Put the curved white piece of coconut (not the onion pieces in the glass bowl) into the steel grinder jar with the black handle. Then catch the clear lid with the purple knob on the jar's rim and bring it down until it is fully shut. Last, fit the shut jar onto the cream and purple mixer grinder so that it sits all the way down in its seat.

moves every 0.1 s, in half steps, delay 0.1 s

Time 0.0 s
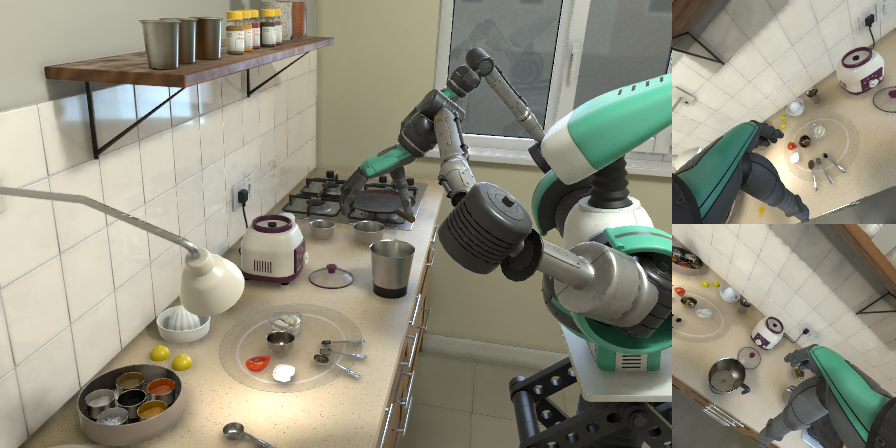C520 R558578620500600500401500515096t515488623i521606624m504606625r487607622l472604602e641586636 L522589526500600500599500485096t515512623i521394624m504394625r487393622l472396602e552564439

hold
Lm500502500
Li498500500m500519499r500511501l500502501
Li496500500m500544485r500542494l502524507
Li495500500m502554462r502563467l506554496
Lm502539457r503549448l507560468
Li498500500m502516471l504536455
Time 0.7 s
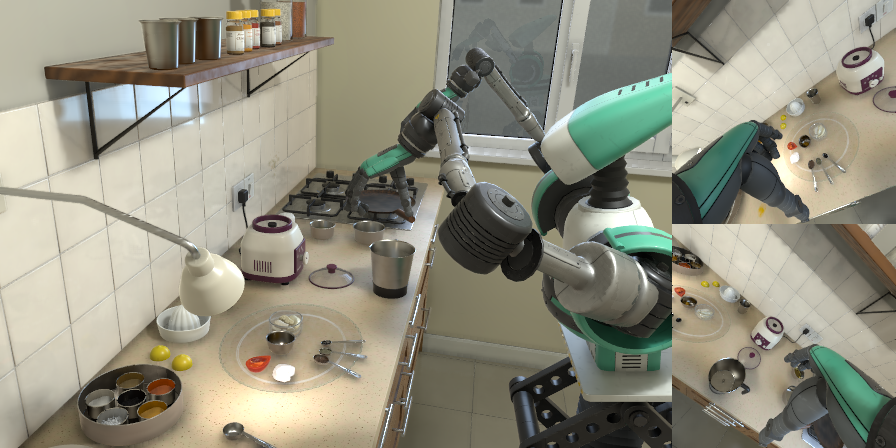C520 R558578620500600500401500515096t515488623i521606624m504606625r487607622l472604602e641586636 L522589526500600500599500485079t515512623i517394624m504441607r488440612l475426609e552564439

Ll501509466
Lm500501494l500499488
Li500501500m500500495r500499495l501499494
L495506497500498500500t500494502i500506502
L485514494500494500500t500489501i500511501
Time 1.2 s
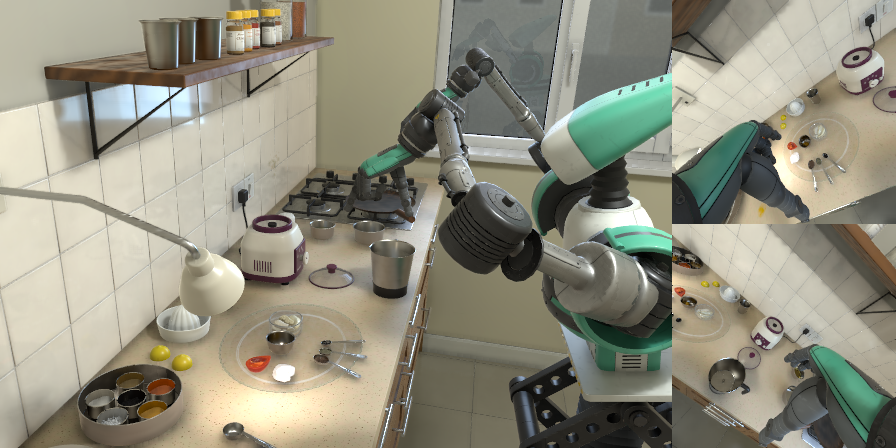C520 R558578620500600500401500515096t515488623i521606624m504606625r487607622l472604602e641586636 L522589526500600500599500485071t515512623i515396624m506457575r490460568l479461561e552564439

L472530486500488500500t500489501i500515501
L460544480500482500500t500489500
L448556475500476500500t500496500i500503500
L441564473500472500500t500482500i500516500m500500498r500500498l500500498
L437568470500470500500t500497500i500501500m500500501r499500500l499500500
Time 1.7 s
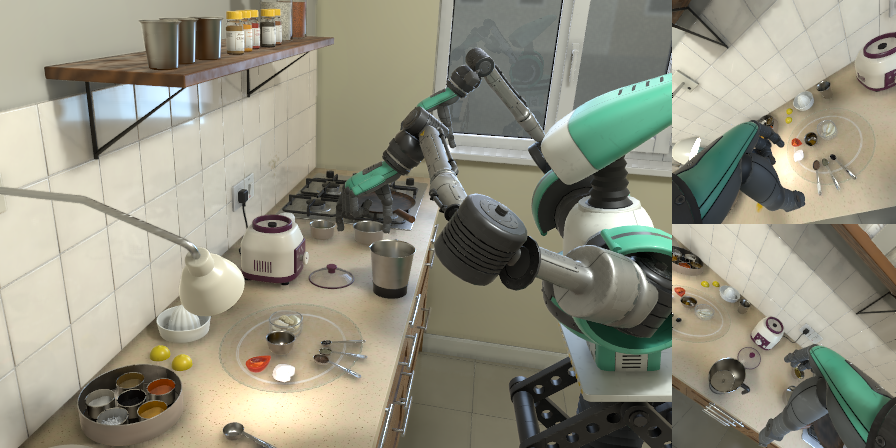C520 R558578620500600500401500515096t515488623i521606624m504606625r487607622l472604602e641586636 L514599522500600500600500498048t515497625i515411626m506457574r490460566l479461560e551569438

L437570468500470500500t500489499i500510499m500500499r500500499l500500499e492524496
L435570469501470502500t500506499i500493499m500500501r500500501l500500501
L436568471501470502500i500494500
L438572472500470500500
L440574471498472501500
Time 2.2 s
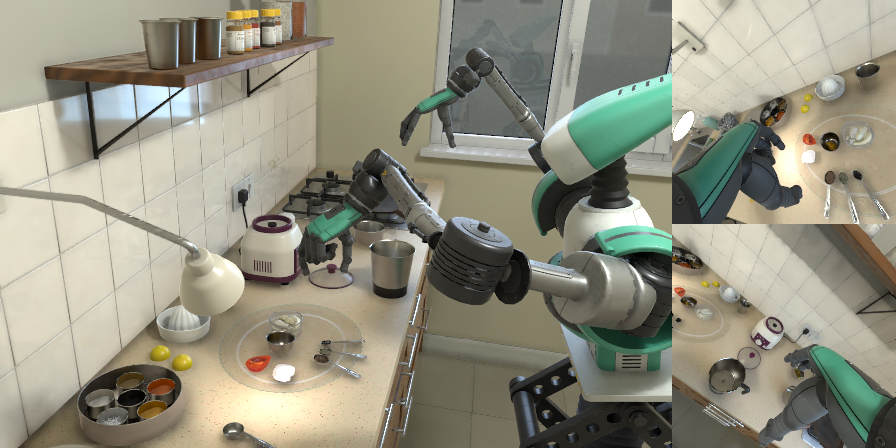C520 R558578620500600500401500515096t515488623i521606624m504606625r487607622l472604602e641586636 L494620513500600501596500529043t515493624i515413625m506457574r490460566l478461559e547578439

L442572473498472501500
L445572474501472502500e490526522
L455568479501474502500
L472558484501480502500
L485544494500486500500
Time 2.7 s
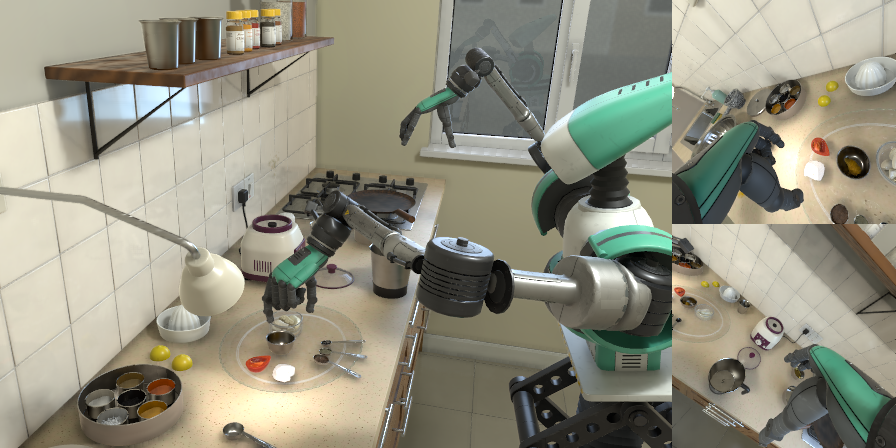C520 R558578620500600500401500515096t515488623i521606624m504606625r487607622l472604602e641586636 L480639506500600500585500552045t515494624i515412626m506457574r490460566l478461559e545587445

L495528497500490500500
L500516500
R502498499 L502506499501498502500
hold
hold
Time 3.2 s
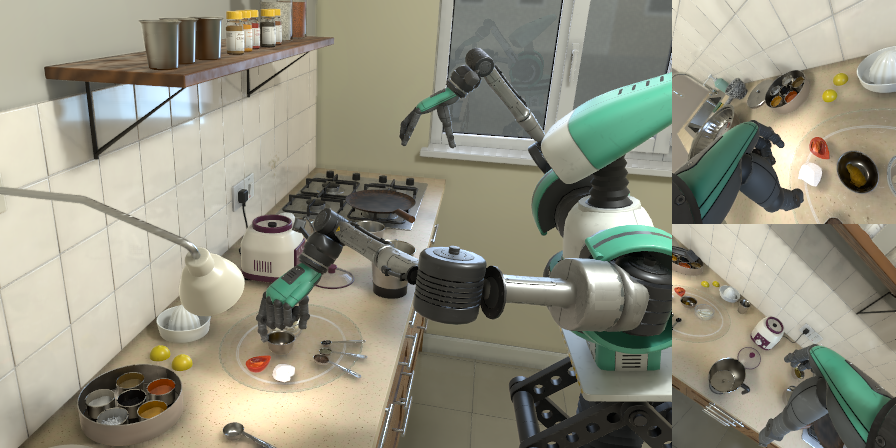C520 R558578620500600500401500515096t515488623i521606624m504606625r487607622l472604602e641586636 L479645505500600500582500557045t515494624i515412626m506457574r490460566l478461559e544589446

hold
L501510502
L499526504
L500544506
L500554506
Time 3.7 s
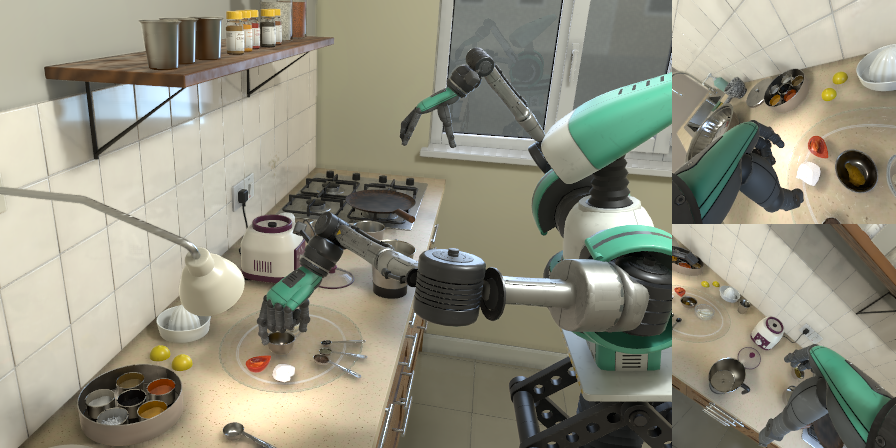C520 R558578620500600500401500515096t515488623i521606624m504606625r487607622l472604602e641586636 L479648506500600500582500557045t515494624i515412626m506457574r490460566l478461559e544590446

L501560504e497524509
L501558502e499520509
L501548502
L500534500
L502526499
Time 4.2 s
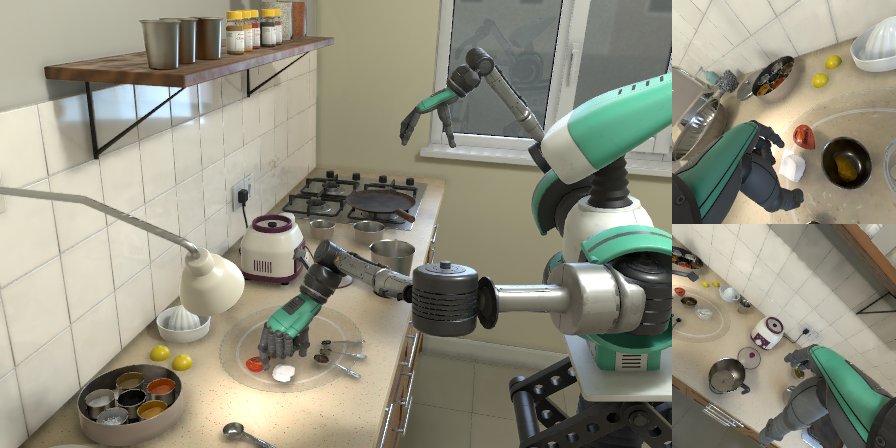C520 R558577620500600500401500515096t515488623i521606624m504606625r487607622l472604602e641586636 L479664507500600500582500557045t515494624i515412626m506457574r490460566l478461559e544597449

L500516500
L500508500
hold
hold
hold
hold
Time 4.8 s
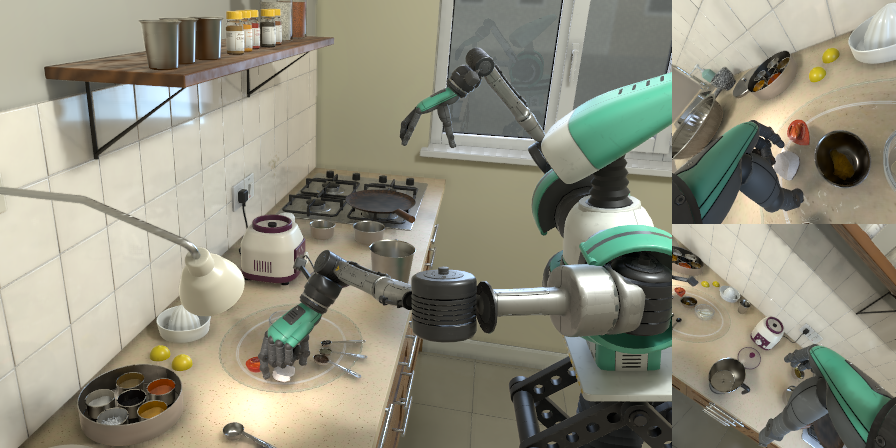C520 R558578620500600500401500515096t515488623i521606624m504606625r487607622l472604602e641586636 L479667507500600500582500557045t515494624i515412626m506457574r490460566l478461559e544599449

L500506500
L500510500
L500508500
hold
hold
L500504500499500498500
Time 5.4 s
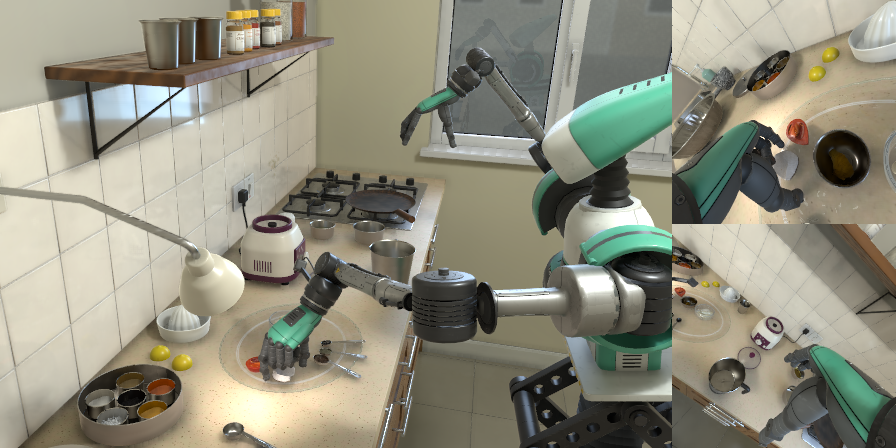C520 R558578620500600500401500515096t515488623i521606624m504606625r487607622l472604602e641586636 L479668507499600500582501557045t515494624i515412626m506457574r490460566l478461559e544599450

hold
hold
Lt500495501i500502500
L500502500t500493501i500504500
Lt500494500
Lt500496500i500505500
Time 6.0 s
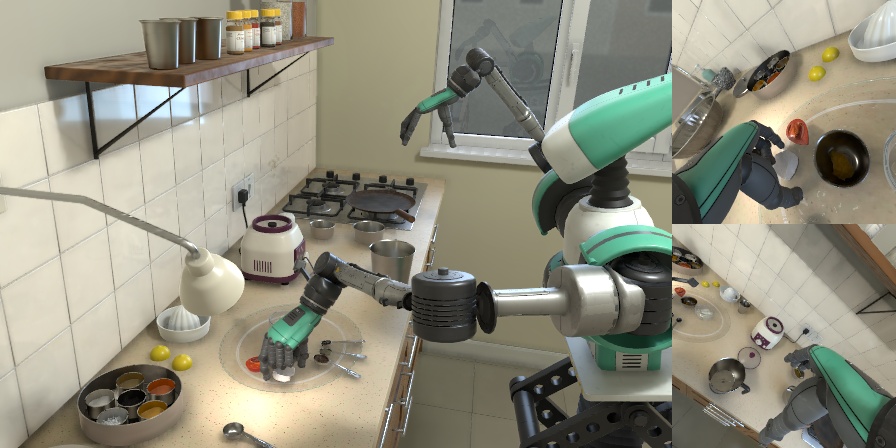C520 R558578620500600500401500515096t515488623i521606624m504606625r487607622l472604602e641586636 L479668507500600500582500557040t515491625i515414625m506457574r490460566l478461559e544599450

Lt500497500i500505500
L502502499t500497500
Li500505500
Lt500497500i500505500
Lt500497500i500505500
Lt500496500i500505500
Lt500496500i500505500
Lt500496500i500505500
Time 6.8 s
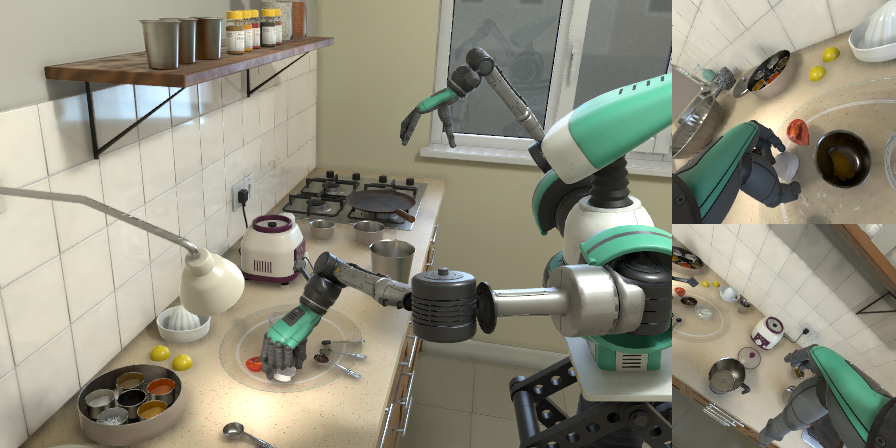C520 R558578620500600500401500515096t515488623i521606624m504606625r487607622l472604602e641586636 L479668507500600500582500557029t515484625i515422625m506457574r490460566l478461559e544599450

Lt500496500i501506500
L500500500t500498500i501504500
L502488499t500492499i501509499m500500498r500499498l500500499
L503472503t501487498i502513498m500500497r500500497l501500497
L506454511t501486497i501514497m500500497r500500497
L513446521t501484497i501516497m500500497r500500497l501499497
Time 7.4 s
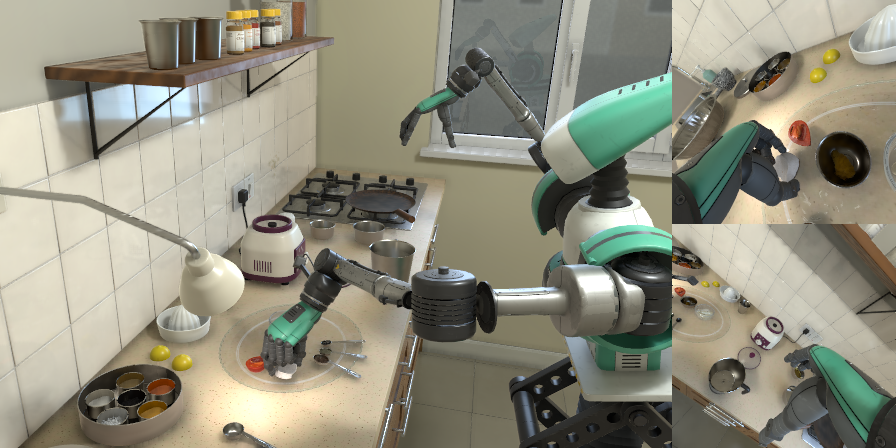C520 R558578620500600500401500515096t515488623i521606624m504606625r487607622l472604602e641586636 L480665507500600500582500557026t515481625i515425626m506457572r490460564l479461558e544598449

L527448544500506500500m500500497r500500497e499472517
L539458561500516500500m500500497r500500497l500500498e499474522
L541466566498526501500m500500497r500500497l500500498e500480519
L540470565501532502500t501490498i501511498m500500497l500500498e500486513
L540474565501536502500t501494499i501507499m500500497r500499498l500499498e501484515
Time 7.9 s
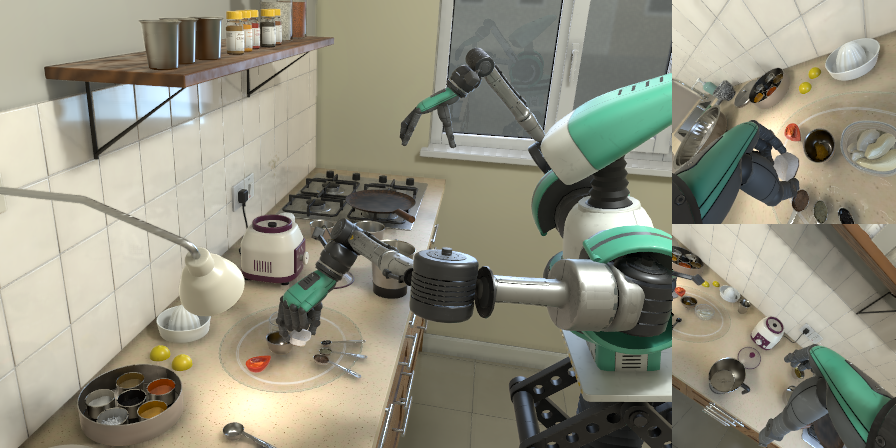C520 R558578620500600500401500515096t515488623i521606624m504606625r487607622l472604602e641586636 L487653519500600500588501548025t515481624i515425625m506456568r490460560l479460554e543592453

L540476565501538502500m500499498
L541478566501538502500t500492499i501508499r500499499l500499499
L541478566501538502500t500490499i501509499m500499499r499499499
L539480567500538500500t500489498i501511498l500499499
L539480567502538499500t501488498i501513498m500500499r500499499e502488520
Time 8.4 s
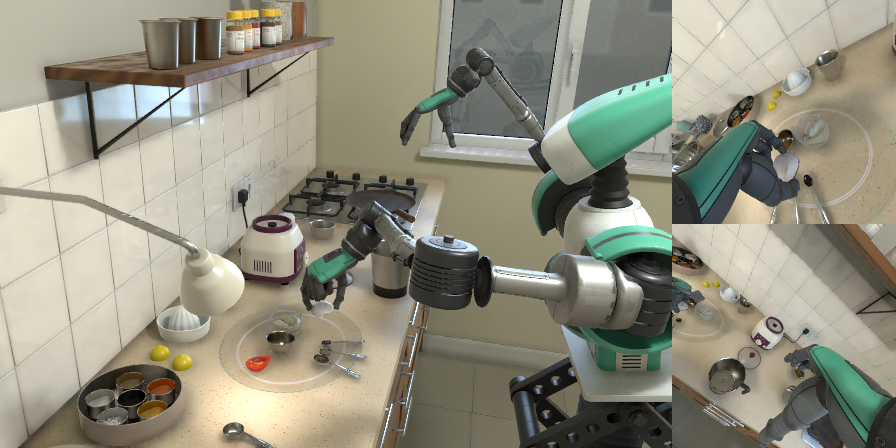C520 R558578620500600500401500515096t515488623i521606624m504606625r487607622l472604602e641586636 L499646539498600501599502511026t515481624i515425626m506455564r490459557l478459552e544589459

L541480566503536501500t501493499i501508499r500499499e503486522
L541478566501536502500r500499500
L540478565501538502500m500500501l501501501
L540480565503538501500r500500501
L541480566503538501500
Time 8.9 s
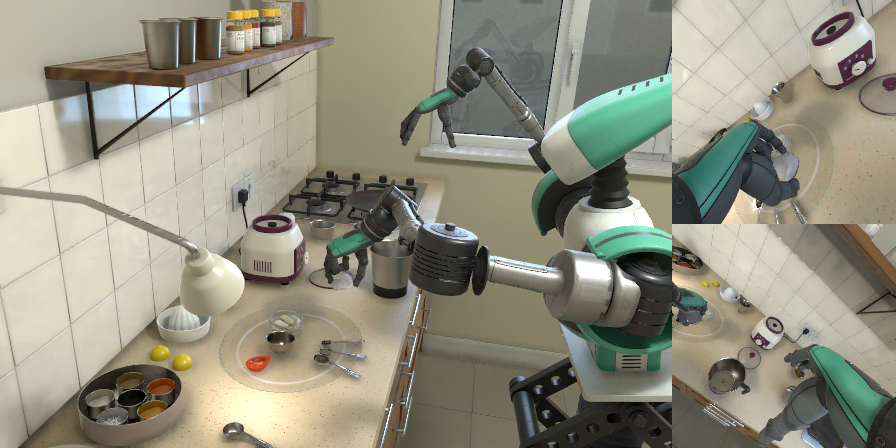C520 R558578620500600500401500515096t515488623i521606624m504606625r487607622l472604602e641586636 L509641556497600502598503480026t515481624i515425626m506455564r490458557l478458552e544586464

L541480566501536502500e507492534
L541480566501538502500e508492535
L541480566501538502500e509496533
L540480565503536501500e509500533
L538480565503536501500e510502537
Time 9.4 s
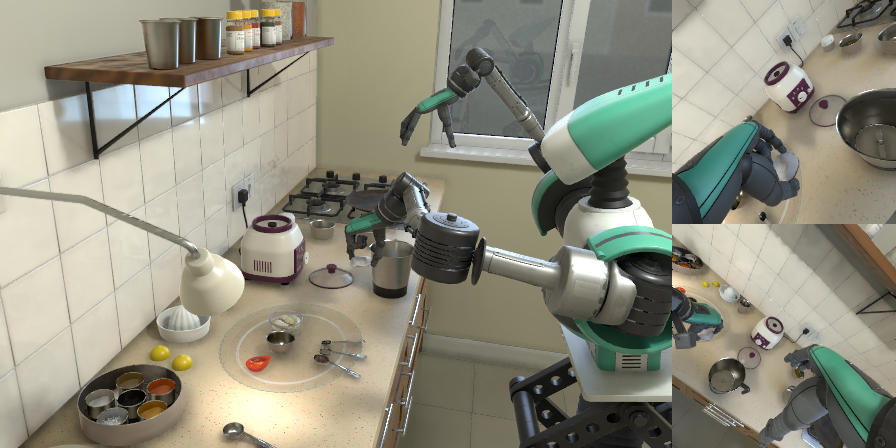C520 R558577620500600500401500515096t515488623i521606624m504606625r487607622l472604602e642586636 L521635576496600503583505444026t515481624i515425626m506455564r490458558l479459552e547585475

L539482567501538502500e513504538
L541482566501538502500e515504546
L541484566503536501500e517506545
L541490566503536501500e520510546
L537500561501534502500t501492499i501509498
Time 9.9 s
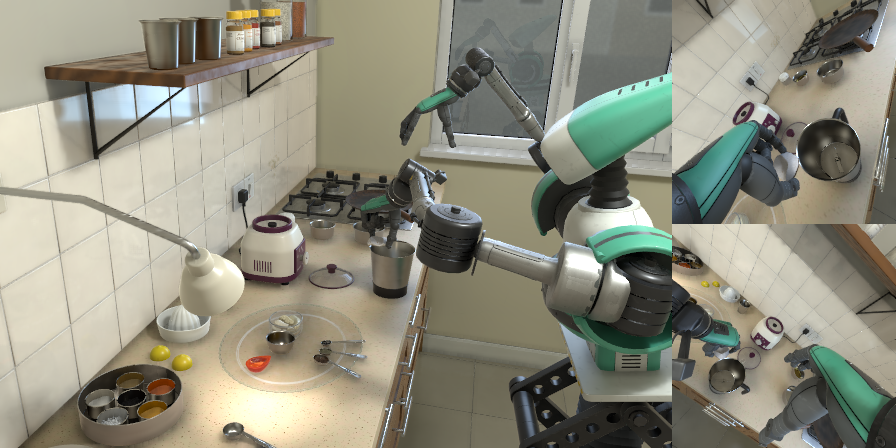C520 R558578620500600500401500515096t515488623i521606624m504606625r487607622l472604602e641586636 L531631593497600505561506421026t515481624i515425626m506455564r490458558l479459552e550586485

L532508551501530502500t501490499i501511498m500500499r500499499l500499499
L519516532503522501500t501489498i501512498
L508518512503514501500t501487498i501513498
L500510500t501486497i501514497m500500499r500500499
L499504498502502499500t501485497i502515497
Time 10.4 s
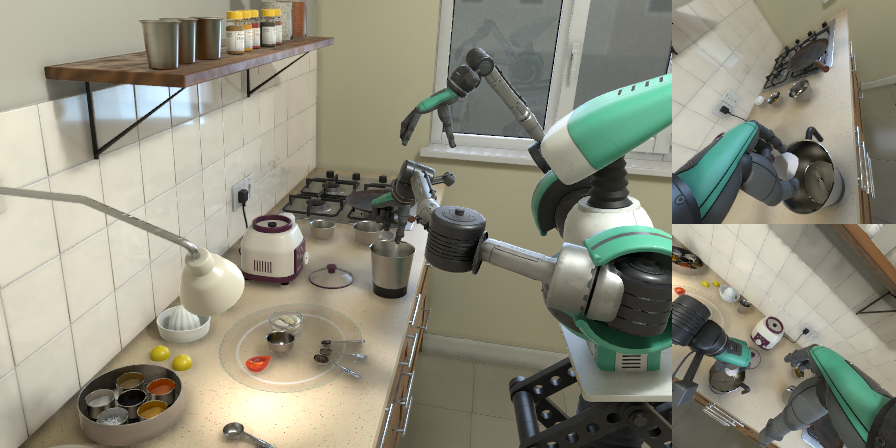C520 R558578620500600500401500515096t515488623i521606624m504606625r487607622l472604602e641586636 L538634604497600506540507409025t516481624i515425625m506455564r490457557l478458551e554591493

Lt501488498i502513498
Lt501487498i502515497
L500498500t501486498
hold
Lt501490498i501511498
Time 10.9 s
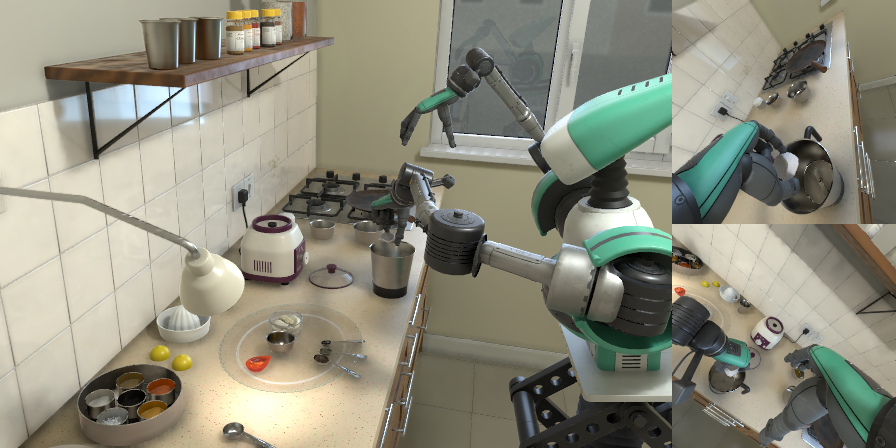C520 R558578620500600500401500515096t515488623i521606624m504606625r487607622l472604602e641586636 L538634604497600507539508408025t516480624i515426625m506455563r490457556l478458551e554591493

Lt500494499i500507499
Rm500499500 Lm500500501r500500501
Ri498500500m500485500r500492501l500499501 Ll500501501
Ri496500500m500453485r500462496l502480507 Lm500500502
Ri495500500m501446465r502438470l505448498
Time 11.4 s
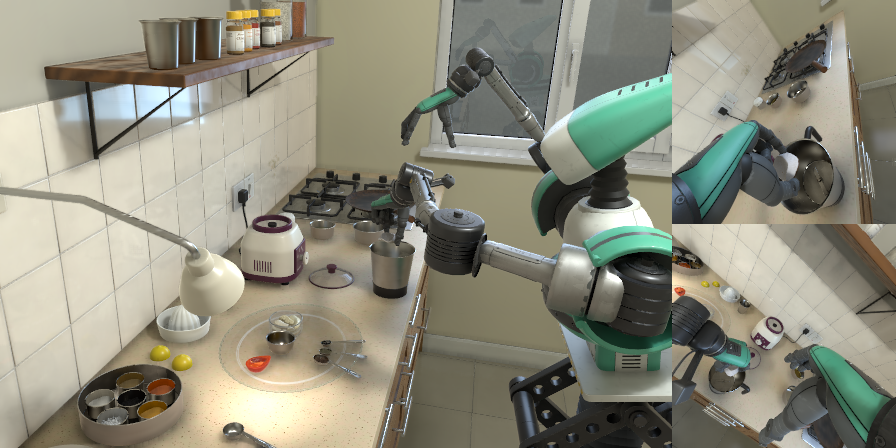C520 R558578620500600500401500515092t515488623i519605624m504583623r487591623l472598605e641586636 L538634604497600507539508408026t516481624i514425625m506455564r490457557l478459552e554591493

Rm502461454r503449450l507439471
Ri498500500m502484466r503477453l505462452
Rl502489465
Rr500500492l500501484
hold
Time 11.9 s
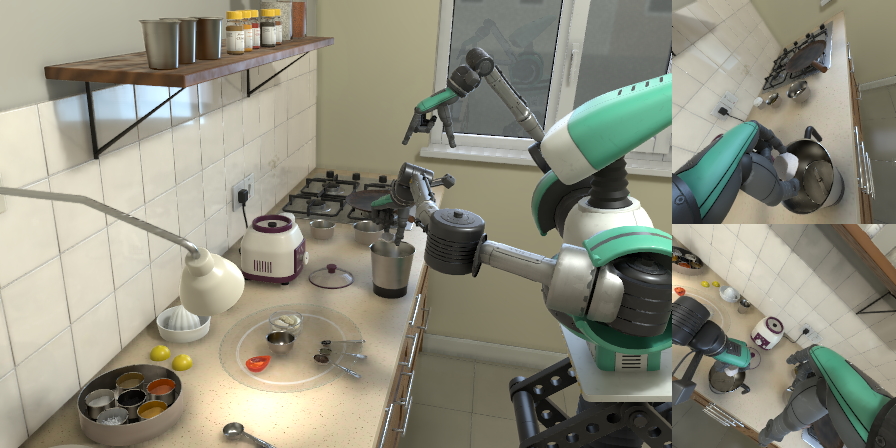C520 R558578620500600500401500515072t515488623i515605624m506543575r490540567l479539562e641586636 L538634604497600507539508408026t516481624i514425625m506455565r490457557l478459552e554591493

Rr500500499 L502506499495500504500
Rl500500499 L504520499490500509500
L506534498489500510500
L506546498492500507500
L502546499
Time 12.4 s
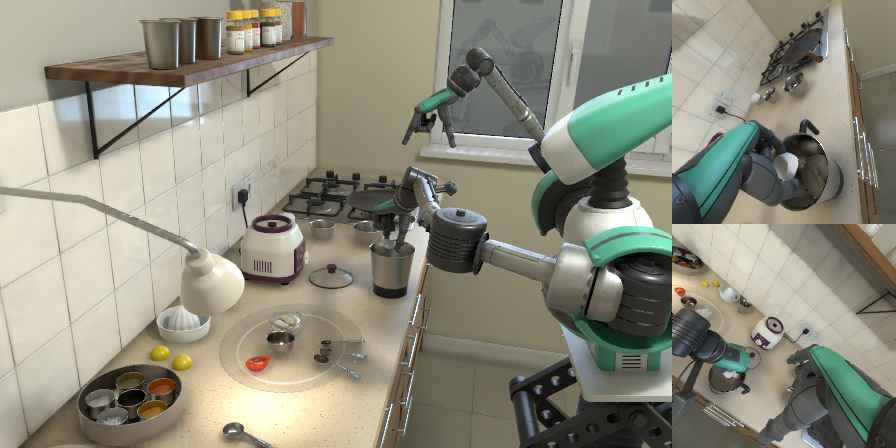C520 R558578620500600500401500515072t515488623i515606624m506543575r490540566l478539560e641586636 L539640603492600501539504408026t516481624i514425625m506455565r490457557l478459552e555591495

L500538500
L499530498
L501526497e499522498
L502518499e500520500
Le501510502
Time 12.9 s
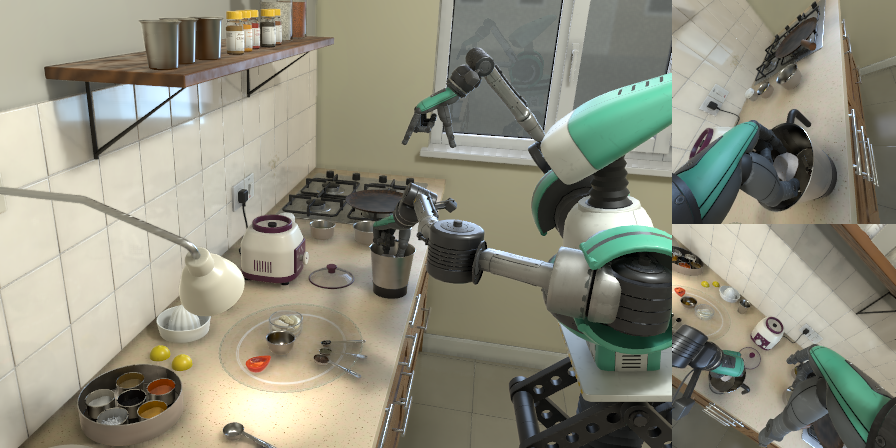C520 R558577620500600500401500515072t515488623i515606624m506543575r490540566l478539560e641586636 L539649603491600500539503408026t516481624i514425625m506455565r490457557l478459552e555597495

L500502500
hold
hold
R497502499t500505501i500495501 Lt500496500i501504500
R496504499t500511502i500490502 Lt500499500i500501500
R494506500500498500500t500512501i500488501 Lt500501500i500499500
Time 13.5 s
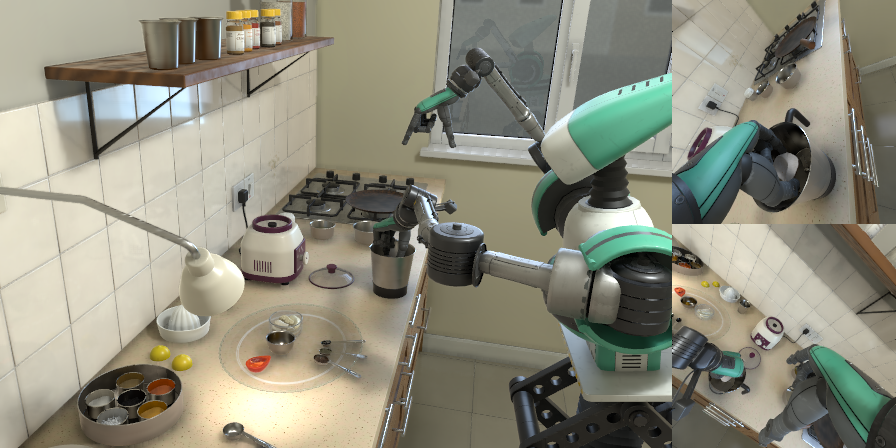C520 R557578620500600500401500515070t515489623i515604624m506543575r490540566l478539560e641586636 L539650603491600500539504408026t516481624i515425626m506455565r490457557l478459552e555598495

R494506500t500512500i500487500 Lt500502500i500498500
R493508498500498500500t500510500i500489500 Lt500502500i500498500
R491508499500498500500t500511500i500488500 Lt500503500i500497500m500501504r500502503l500500502
R487512500500498500500t500501500i500499500 Lm500501505r500502504l500500503
R485514499500496500500t500510499i500490499m500500498r500500499l501500498 L500496500t500503500r500501504
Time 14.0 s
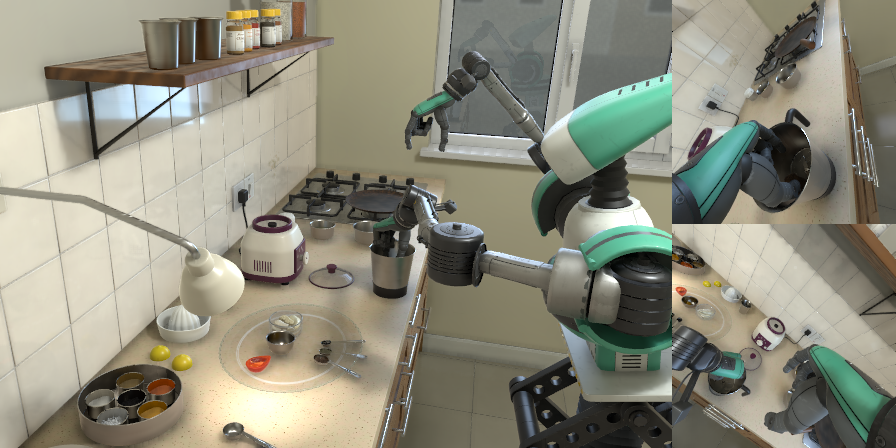C520 R555580620500600500401500514039t515509625i515582626m506543575r490540566l478539560e641586636 L539650603491600500539504408030t515484625i514422626m506456567r490459559l478459553e555598495

R480518498500496500500t499500500i500498500m500500499r499500500l501500499 L500482500r500500502
R477522499500496500500t500503500i500497500 L501466497l500501501
R468530500500494500500t500504500i500495500 L501452497m500500501r500500501
R460540499500490500500t501519498i501481497m500500498r500501498l500500499 L501442496t500499500m500500503r500500502l500500502
R449548498501488502500t500502500i500501500m500500501r501500500l500500501 L502436480m500500503l501500502
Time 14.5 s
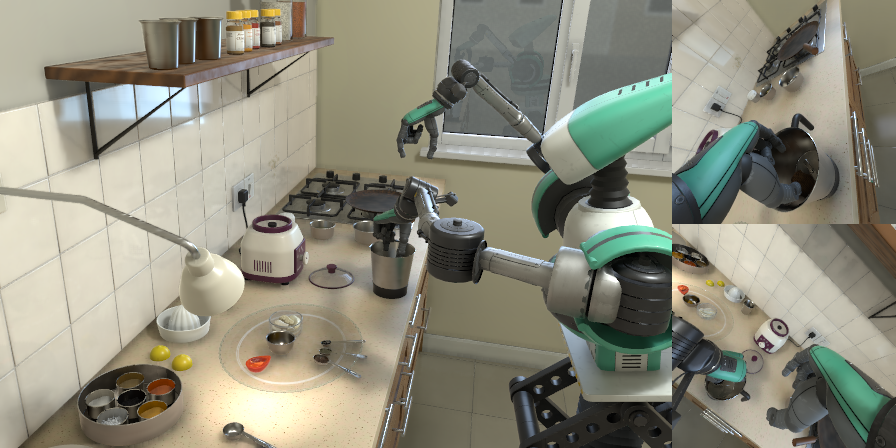C520 R549586620500600500400500510032t515513625i515577625m506543574r490540566l479539559e641585636 L539643603491600500539504408032t515486625i514421626m506456570r490459562l478460556e555595495

R440558497501488502500l500500501 L505438458500498500500m500500503r500500502
R431566495501486502500r500500501 L506442430500492500500r500500502l501501502e470450436
R427570495500484500500 L508446409499484498500e471436419
R425574495501484502500 L509452400501478496500r500501501e475446413
R423576496499484503500 L508458398500476494500l500500501e481464416
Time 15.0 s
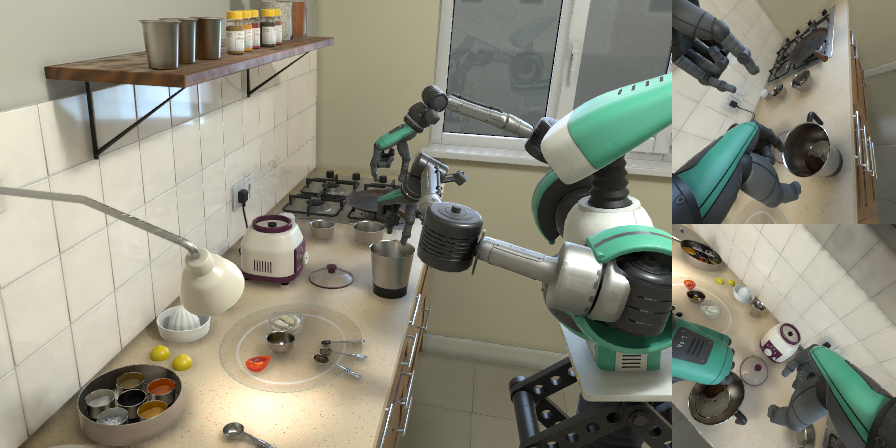C520 R533603619501600500400501497030t515516625i515578625m506543574r490540566l479539560e637576635 L540627589491600500544504410032t515485625i515421626m506457574r490459565l479461559e549584482

R422578499499484503500 L508462398500476494500e486472412
R422578499501484502500 L508462398500474494500
R425576497501484502500 L510462396499474496500e496486417
R432574497499484503500 L510462396499474496500
R440570497499486503500 L510462396500474494500
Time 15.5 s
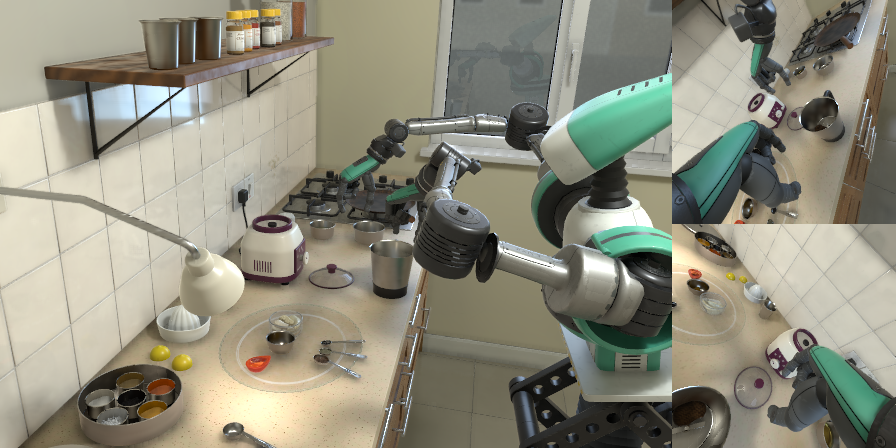C520 R512624619501600500402501481030t515516625i515578625m506543574r490540566l479539560e619568630 L542616562495600500564504423032t515485625i515421626m506457574r490460566l479461560e546577458

R449564498499488503500 L510462398500474494500
R466558499501488502500 L508466405498476494500
R478548499501490502500 L508470415499478496500
R489532499 L508478436499484496500
R498520501499498503500 L505484458499488496500
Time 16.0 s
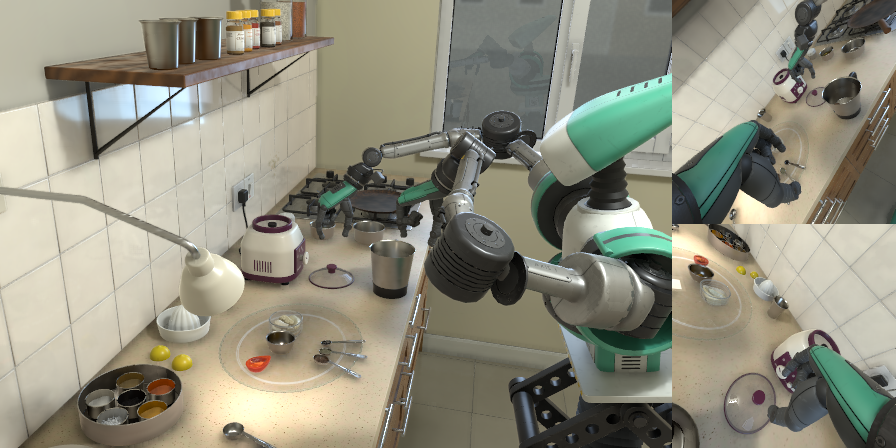C520 R500641618501600500405501470030t515516625i515578625m506543574r490540566l479539560e604574628 L545606535498600501580502440032t515485625i515421626m506457574r490460566l479461560e549574437

R501510502 L501492478
hold
hold
hold
R502514499
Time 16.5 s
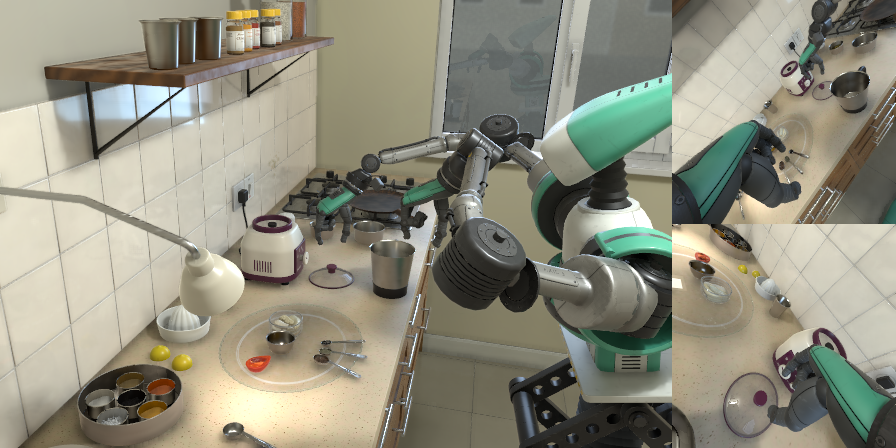C520 R500644618500600500405500469030t515516625i515578625m506543574r490540566l479539560e604575628 L545605530500600500583500444032t515485625i515421626m506457574r490460566l479461560e550574433

R502534499
R500556500
R498568501
R500566500
R500552500
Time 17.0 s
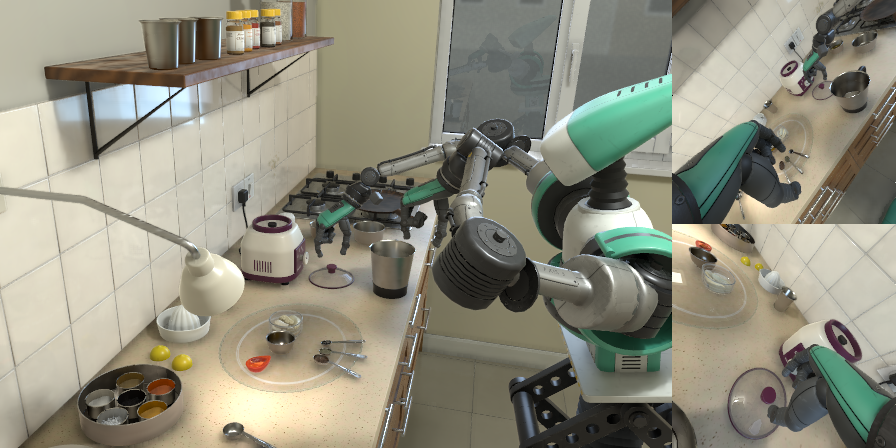C520 R500655618500600500405500469030t515516625i515578625m506543574r490540566l479539560e602579628 L545605530500600500583500444032t515485625i515421626m506457574r490460566l479461560e550574433

R500536500
R500524500
hold
R500502500
hold
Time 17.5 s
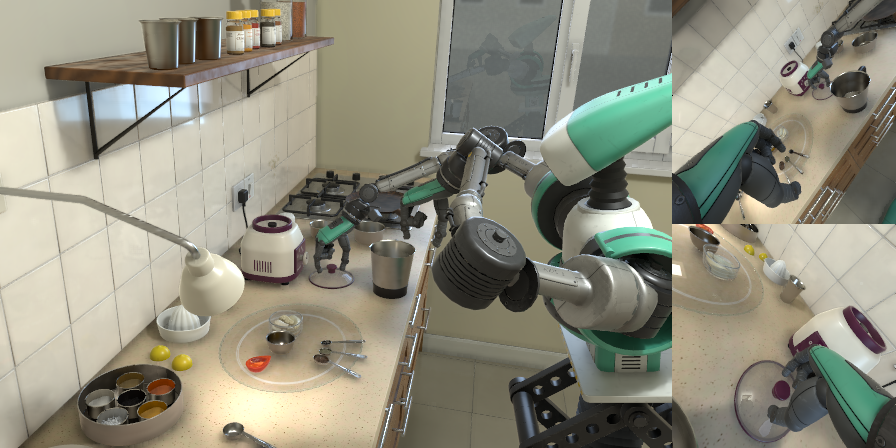C520 R500664618500600500405500469030t515516625i515578625m506543574r490540566l479539560e600583628 L545605530500600500583500444032t515485625i515421626m506457574r490460566l479461560e550574433

R502500499
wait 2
R502500499t500504500i500498500
R504502499t500506500i500495500
Rt500506500
Rt500505500i500495500
Rt500504500i500495500
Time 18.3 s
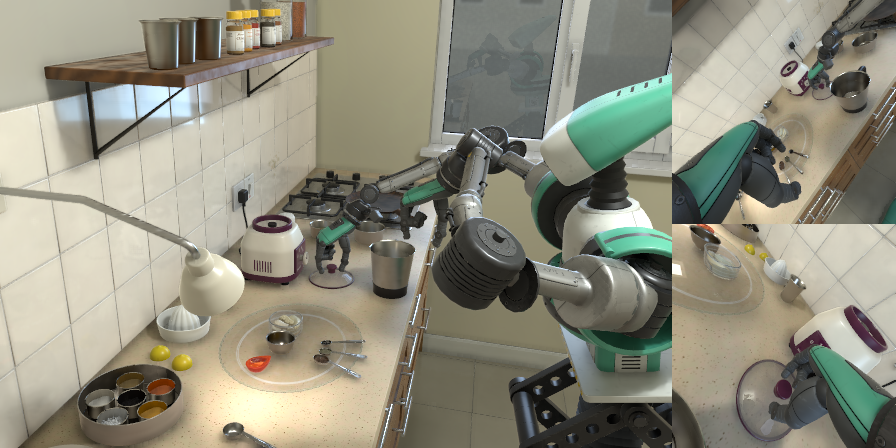C520 R500665618500600500405500469023t515521625i515574625m506543574r490540566l479539560e600583628 L545605530500600500583500444032t515485625i515421626m506457574r490460566l479461560e550574433

Rt500504500
Rt500505500i500495500
Rt500505500i500495500
Rt500506500i500494500
Rt500507499i500493499
Rt500507499i500492499
Rt500507499
Rt500502499i501493499
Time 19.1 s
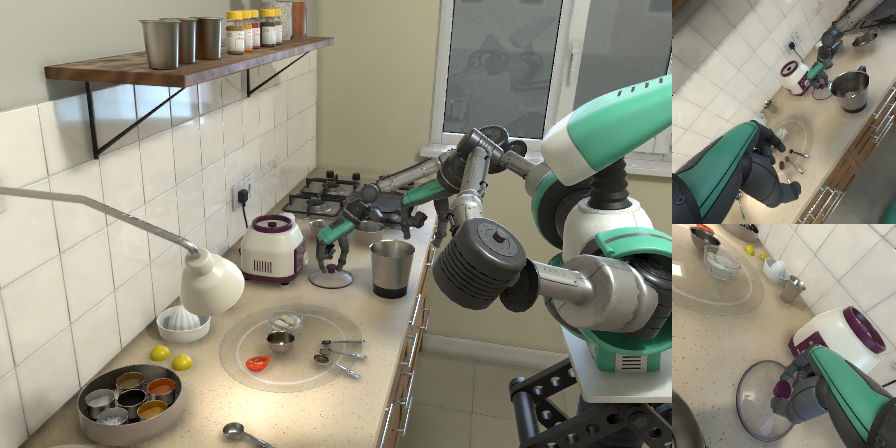C520 R500664618500600500405499469013t515528625i515566626m506543574r490540566l479539560e600583628 L545605530500600500583500444032t515485625i515421626m506457574r490460566l479461560e550574433

Ri501492499
hold
R502502499t500502500i501493500
R504492499t501510498i501492498m500500499l500500499
R508478497t502524492i504479491m500500497r500500497l500500497
R510462492t504537485i506468483l501500497
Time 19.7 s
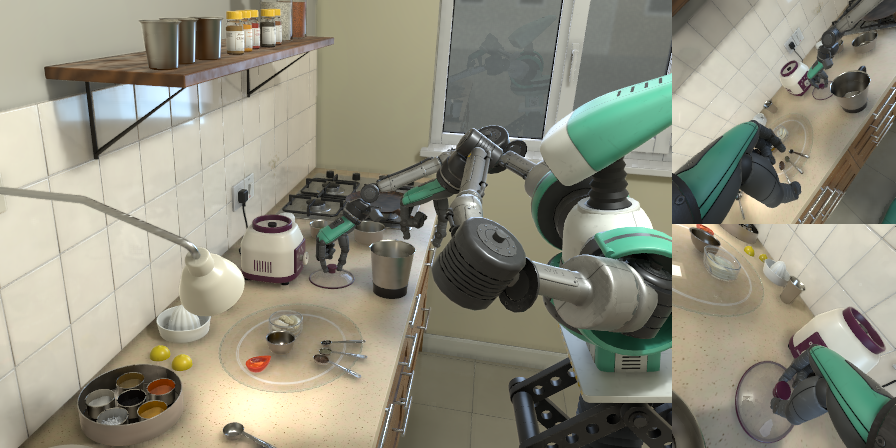C520 R501664618500600500405500469011t515527625i515562626m506543574r490540566l479539560e600583628 L545605530500600500583500444032t515485625i515421626m506457574r490460566l479461560e550574433

R511450490t503530488i505473487m500500497r500500497
R510430492t503521493i503481493m500500497r500500497l501501497
R507414496m500500497
R509406497t504523492i503479491m500500497r500500497l500500498
R515408495t504524491i502477490m500500497r500500497l500500498e525462498
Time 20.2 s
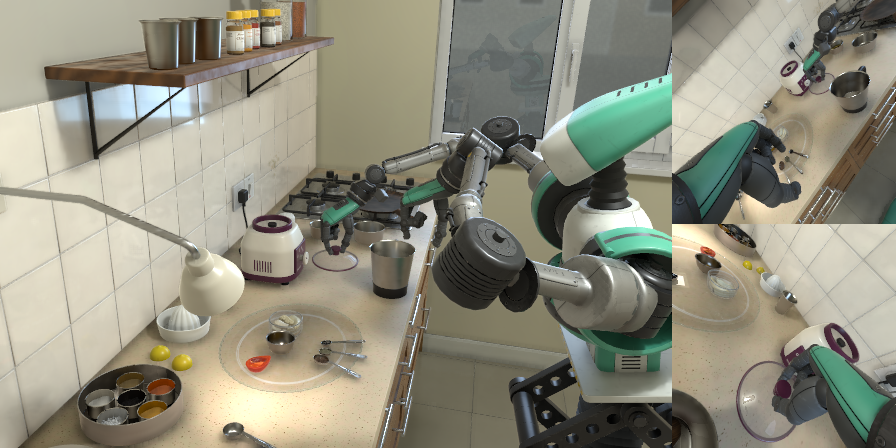C520 R503645616499600500405499469008t514530624i518561625m507543569r490540561l479540555e608575629 L545605530500600500583500444032t515485625i515421626m506457574r490460566l479461560e550574433

R525424492502504499500t505528489i502474487m500500497l500500498e532466500
R534444487502512499500t506531487i501471485m500500497r500501497l500501498
R539464485499522498500t507534485i503468483m500500497l500501498
R539470485499530498500t506536484i507466483m500501498
R542478486500534500500r500501499l500501499
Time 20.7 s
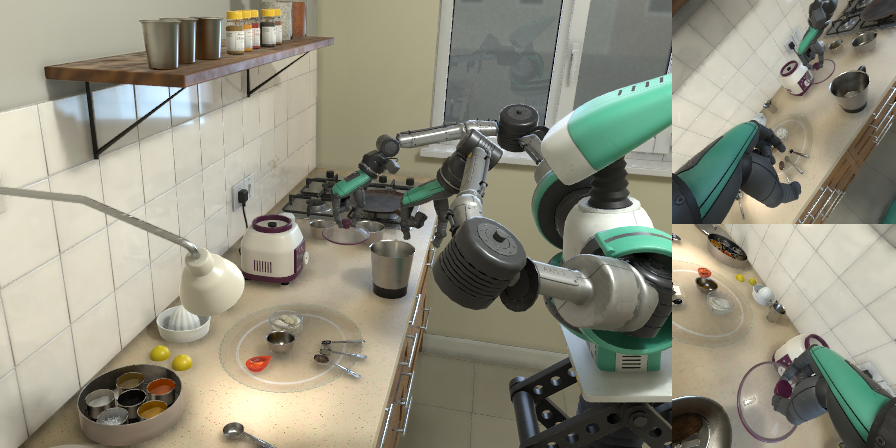C520 R510630614500600500402500478007t515530624i516561625m507544564r490541557l478541552e616568630 L545605530500600500583500444032t515485625i515421626m506457574r490460566l479461560e550574433

R544480486500536500500i507466482m500501499
R545484483500536500500
R545486483502536499500t506535484r499502499
R547488482499536498500
R547490482499536498500
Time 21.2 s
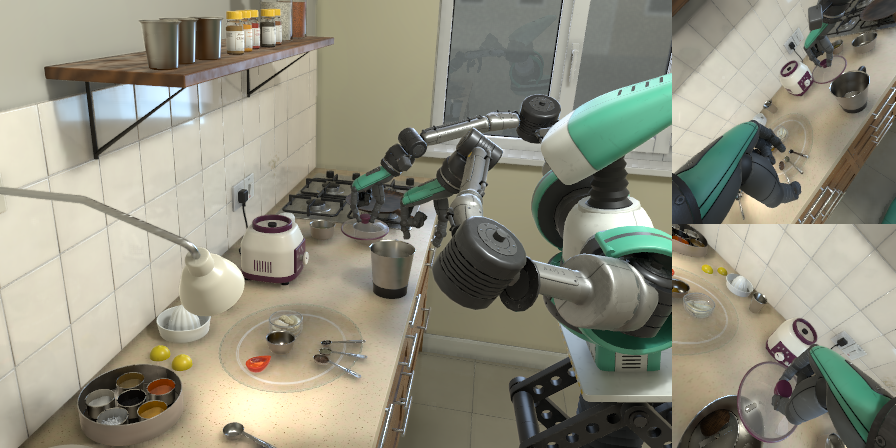C520 R522625610499600500401499511008t515530624i515561625m507545563r490542556l478542551e628562629 L545605530500600500583500444032t515485625i515421626m506457574r490460566l479461560e550574433

R545494483500536500500e526468483
R545496483500536500500
R546504485500536500500
R540514487499534498500
R525518492499526498500
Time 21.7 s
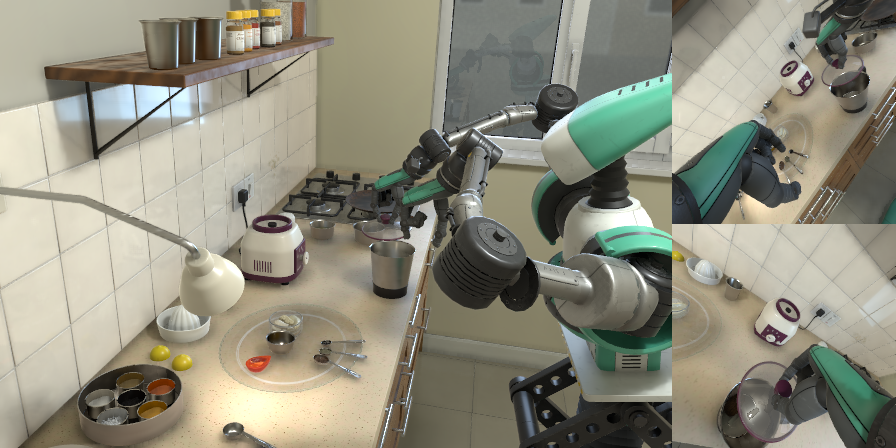C520 R535624605499600500410499543008t516531624i515561625m507545563r490543556l478542551e635555625 L545605530500600500583500444032t515485625i515421626m506457574r490460566l479461560e550574433

R509518495500518500500
R501512497
hold
R500500500499500498500
hold
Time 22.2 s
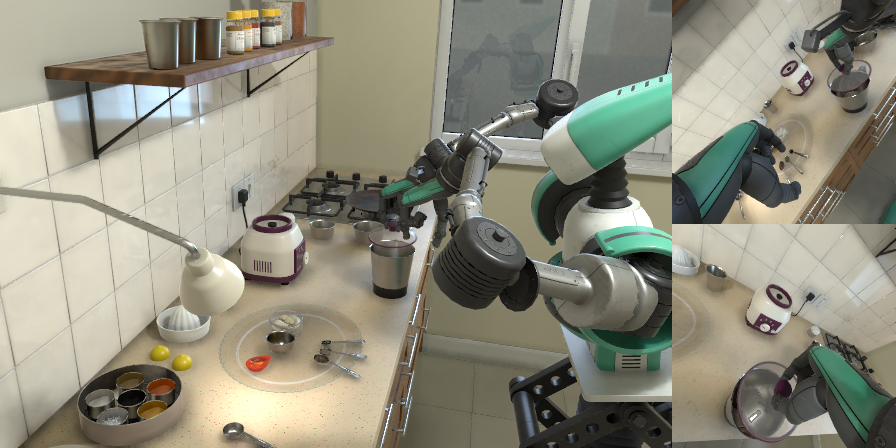C520 R538628604499600500417499555008t516531624i515561625m507545563r490543556l478542551e634553623 L545605530500600500583500444032t515485625i515421626m506457574r490460566l479461560e550574433

hold
R500498500
R500500500
R501504497499500503500
R503510497497500503500
R503514497497500503500
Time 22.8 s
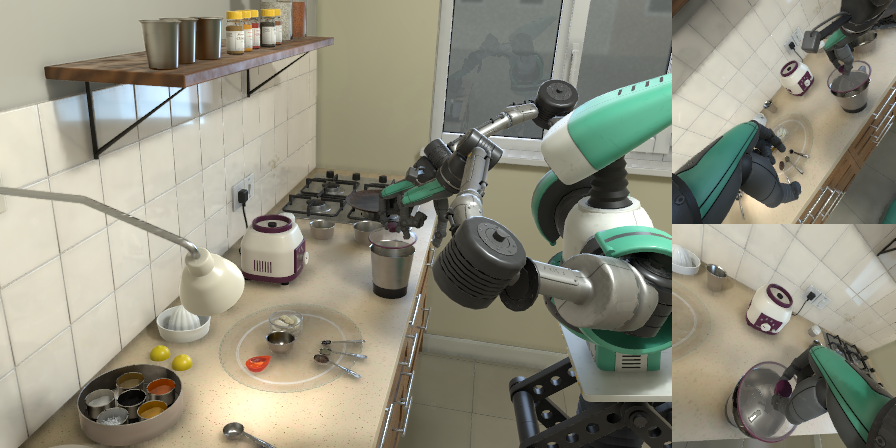C520 R538629603499600499417500556008t516531624i515561625m507545563r490543556l478542551e634553624 L545605530500600500583500444032t515485625i515421626m506457574r490460566l479461560e550574433

R503514495497500503500
R501512496
R499512498498500501500
R500512500
R501510502
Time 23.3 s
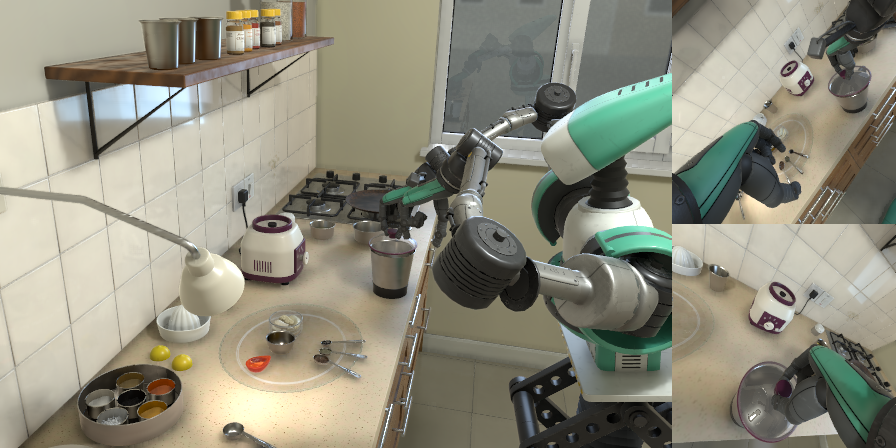C520 R538633603497600497417500556008t516531624i515561625m507545563r490543556l478542551e633555625 L545605530500600500583500444032t515485625i515421626m506457574r490460566l479461560e550574433

R500512500
R500514500
R500518500
R502524499t504535484
R500530500
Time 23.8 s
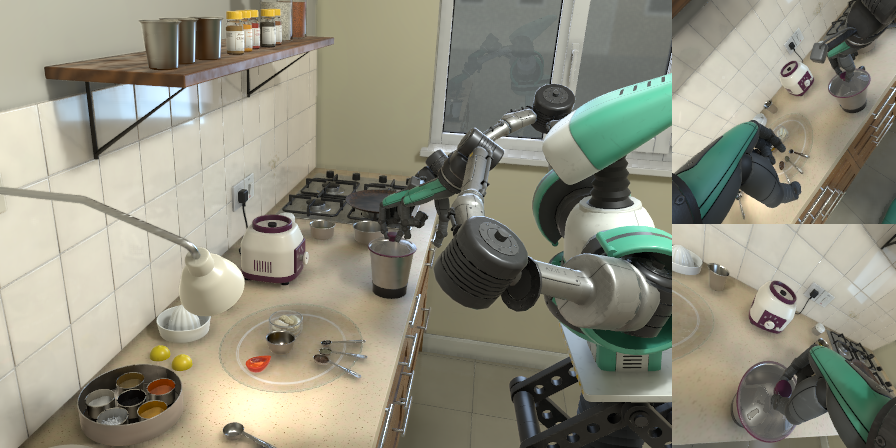C520 R538634603496600497417498556008t516531624i515561625m507545563r490543556l478542551e633556626 L546604529500600500583500444032t515485625i515421626m506457574r490460566l479461560e550574433

R500536500
R500538500
R500536500
R500526500e491496497
R500516500
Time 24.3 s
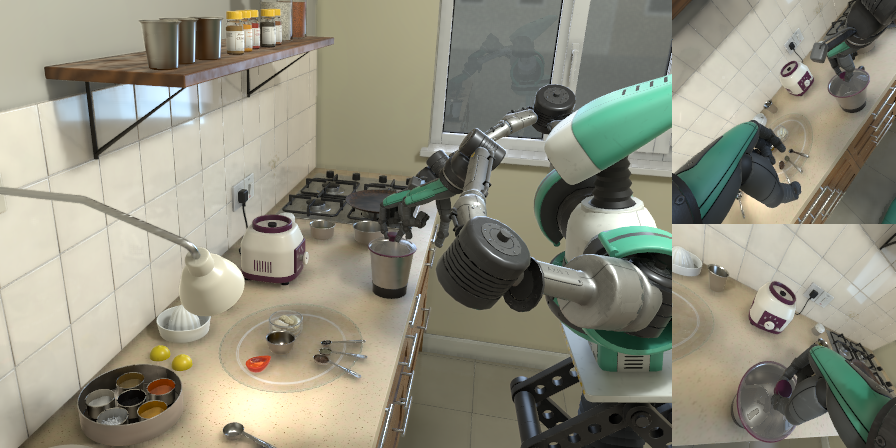C520 R538634603496600497417498556008t516531624i515561625m507545563r490543556l478542551e633556626 L546604529500600500583500444032t515485625i515421626m506457574r490460566l479461560e550574433

R502504499
R502496499
R501490497
R501486497
R500486500
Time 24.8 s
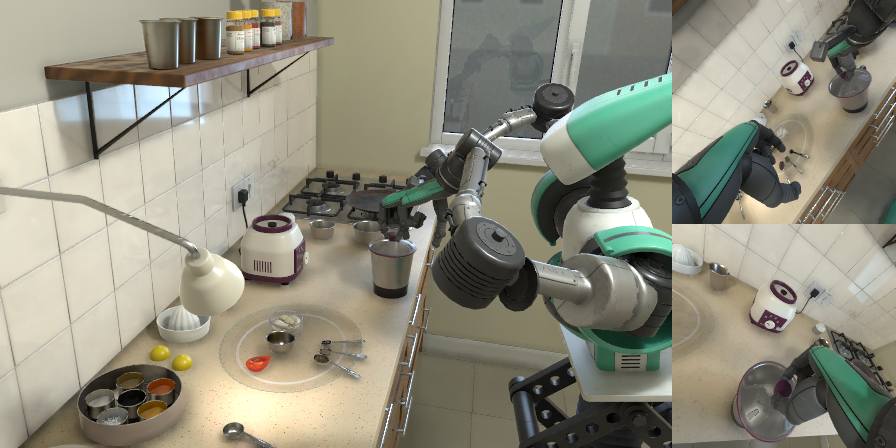C520 R538634602497600496417500556008t516531624i515561625m507545563r490543556l478542551e633555625 L545605530500600500583500444032t515485625i515421626m506457574r490460566l479461560e550574433

hold
R500494500
hold
hold
hold
hold
